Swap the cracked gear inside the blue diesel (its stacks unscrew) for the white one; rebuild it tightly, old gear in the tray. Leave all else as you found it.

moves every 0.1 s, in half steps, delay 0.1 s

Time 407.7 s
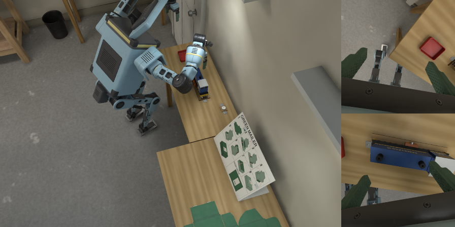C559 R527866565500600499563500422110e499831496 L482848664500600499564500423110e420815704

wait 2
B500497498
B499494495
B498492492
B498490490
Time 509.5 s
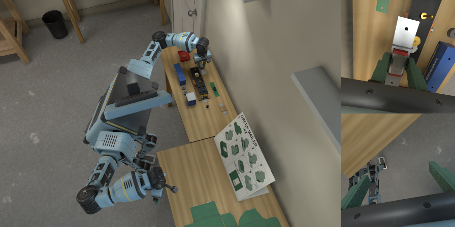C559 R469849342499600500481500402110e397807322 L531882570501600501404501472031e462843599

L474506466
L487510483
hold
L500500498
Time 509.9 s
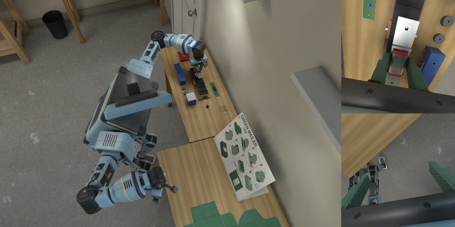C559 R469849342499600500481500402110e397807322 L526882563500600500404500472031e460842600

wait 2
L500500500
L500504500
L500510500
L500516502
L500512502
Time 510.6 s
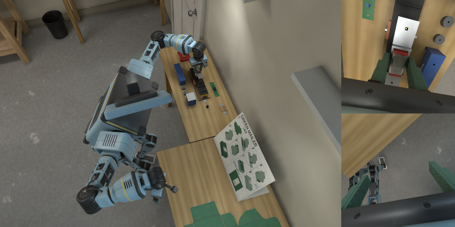C559 R469849342499600500481500402110e397807322 L526883563500600500404500472031e460842600

L500504500
hold
hold
L500516500
L500534500
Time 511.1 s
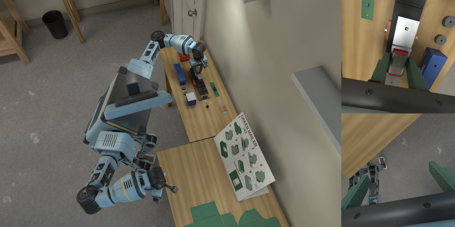C559 R469849342499600500481500402110e397807322 L526885563500600500404500472031e460842600

L500542500
L502540500
L502530500
L500522500
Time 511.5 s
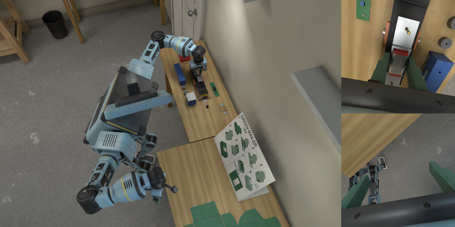C559 R469849342499600500481500402110e397807322 L526893563500600500404500472031e459843600

hold
L500504500
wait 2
L502504500500500500512
hold
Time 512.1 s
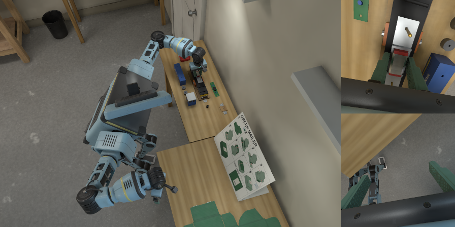C559 R469849342499600500481500402110e397807322 L526895563500600500404500472031e459843600

hold
hold
L498482500
L498450500
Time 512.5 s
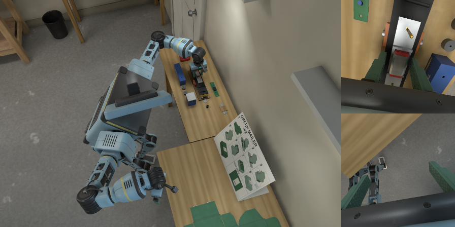C559 R469849342499600500481500402110e397807322 L526896563500600500404500472043e459843600

L492434495
L479444485
L460476475
L441516462
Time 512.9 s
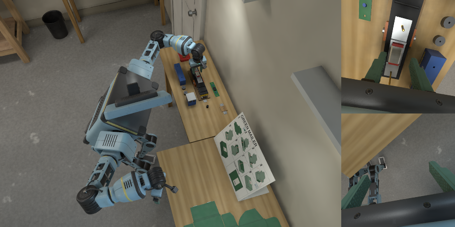C559 R469849342499600500481500402110e397807322 L524885562501600500404501472043e458842600

L429546451
L422564447e466492508
L429574453e474496506
L441582460e484502505
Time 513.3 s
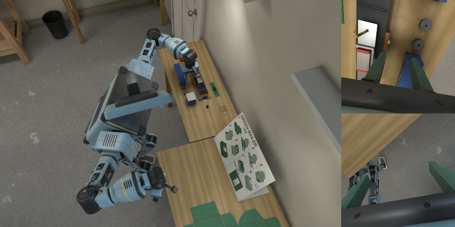C559 R469849342499600500481500402110e397808322 L510892552500600501404500472043e451839602

L462564474
L483532489
L496508498
L500500500
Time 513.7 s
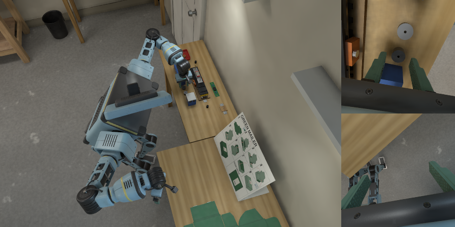C559 R469849342499600500481500402110e397808322 L501905547500600500404500472043e449839602

hold
L500508500
L500524502
L500532502
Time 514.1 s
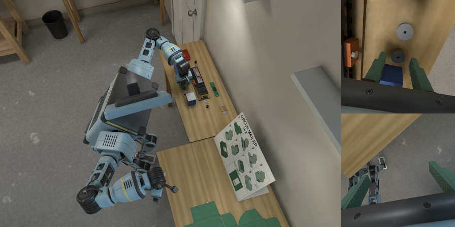C559 R469849342499600500481500402110e397808322 L501906547500600500404500472043e449839602

L500528500
L500518500
hold
hold
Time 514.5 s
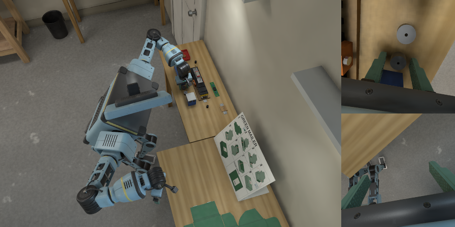C559 R469849342499600500481500402110e397808322 L501912547500600500404500472043e450840602

hold
L500500500500500500460
L500500500500500500460
L500500500500500500462
hold
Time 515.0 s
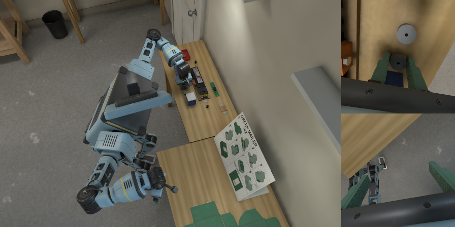C559 R469849342499600500481500402110e397808322 L501912547500600500404500472028e450840602

hold
hold
L500488500
L500466500
L502438506
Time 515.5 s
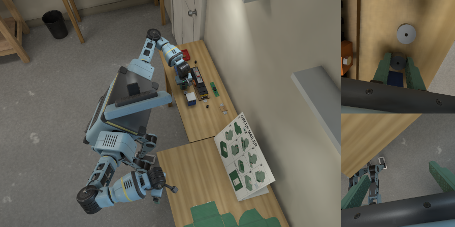C559 R469849342499600500481500402110e397808322 L501911547500600500404500472027e450840602

L509416515
L520408531
L533416548
L544430563
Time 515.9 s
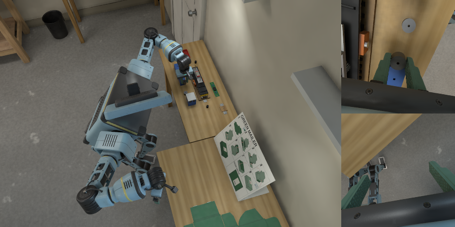C559 R469849342499600500481500402110e397807322 L503895550500600500404500472027e447837603

L553446575
L557460580
L557470580
L549484569
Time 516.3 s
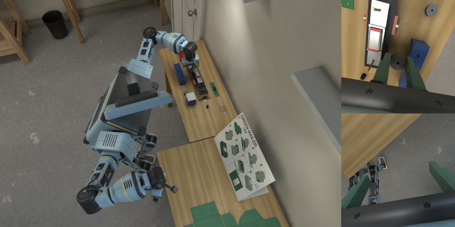C559 R469849342499600500481500402110e397808322 L514882565500600499404500472027e447837603

L535500550
L520508529
hold
hold
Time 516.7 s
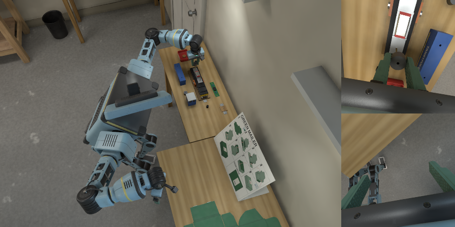C559 R469849342499600500481500402110e397808322 L522881576500600500404500472027e450838602

L500500500
hold
L500502500
L500504500
L500508500
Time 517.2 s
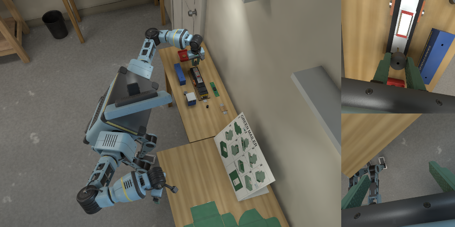C559 R469849342499600500481500402110e397808322 L522881577500600500404500472027e450838602

L500514500
L500514500
L500508500
hold
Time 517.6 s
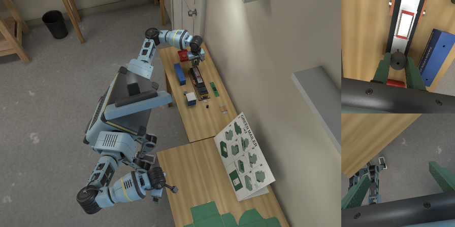C559 R469849342499600500481500402110e397808322 L522884577500600500404500472027e450838602

L500500500
hold
L500512500
L500536500
L500548500
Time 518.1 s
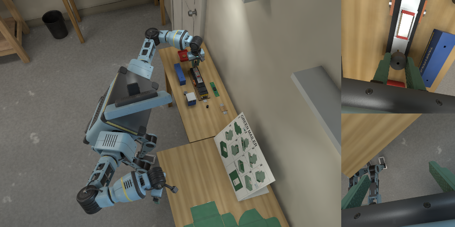C559 R469849342499600500481500402110e397807322 L522885577500600500404500472027e450838602

L500544500
L500528500
L500512500
hold
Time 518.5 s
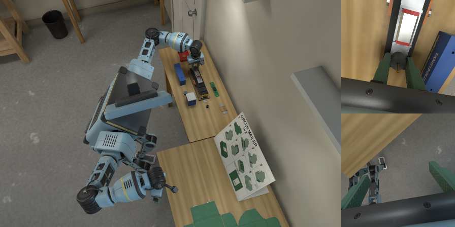C559 R469849342499600500481500402110e397808322 L522893577500600500404500472027e449838602

hold
L500504500500500502517
hold
hold
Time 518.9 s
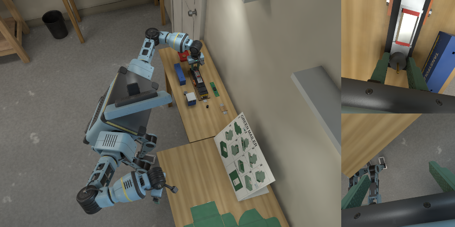C559 R469849342499600500481500402110e397808322 L522894577500600500404500472039e450838602

hold
L500492500
L500464500
L498436496
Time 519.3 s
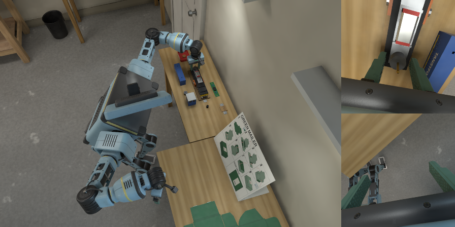C559 R469849342499600500481500402110e397808322 L522893577500600500404500472044e450838602

L493434482
L486452463
L474490440
L464522416
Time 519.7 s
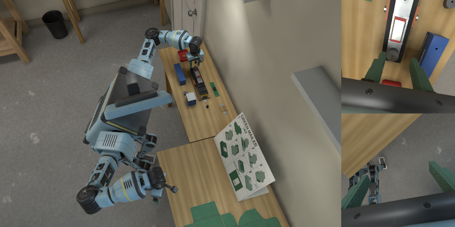C559 R469849342499600500481500402110e397807322 L520881571500600500404500472044e451838602

L460544404500500500500
L457554401
L457560401
L460562402
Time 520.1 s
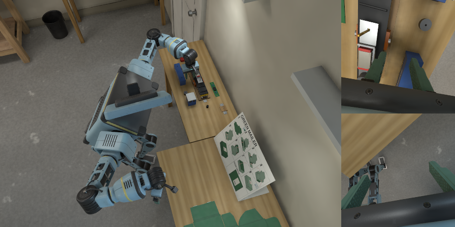C559 R469849342499600500481500402110e397807322 L511891551500600501404500472044e453839602

L469568420
L476570439
L486546467e522512495
hold
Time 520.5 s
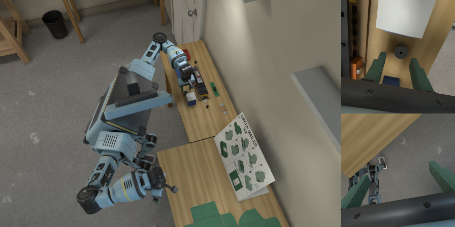C559 R469849342499600500481500402110e397807322 L504905535499600501404500472044e461846599

hold
hold
L500500500
hold
L500508500
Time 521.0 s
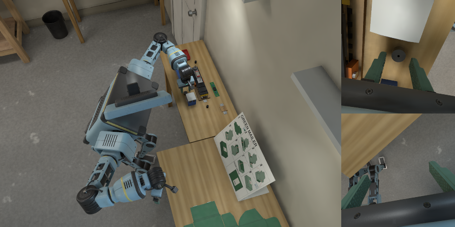C559 R469849342499600500481500402110e397807322 L504905535500600500404500472044e462846599

L500524498
L500532498
L500528500
L500518500
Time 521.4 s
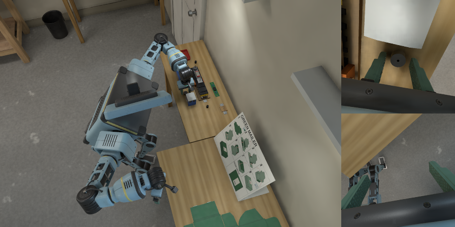C559 R469849342499600500481500402110e397807322 L504910535500600500404500472044e462847599

hold
hold
hold
L500500500500500500460
L500500500500500500460
